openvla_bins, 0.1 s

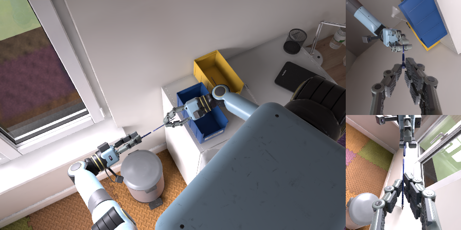R -25 30 1124, -88 44 17, -47 -85 -25, 2. L -126 82 1079, 80 -51 32, -39 -5 92, 6. Camera 1171, -2 -48 -88

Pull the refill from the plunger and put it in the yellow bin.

132 121 133 141 127 119 0 128 128 128 128 128 128 0
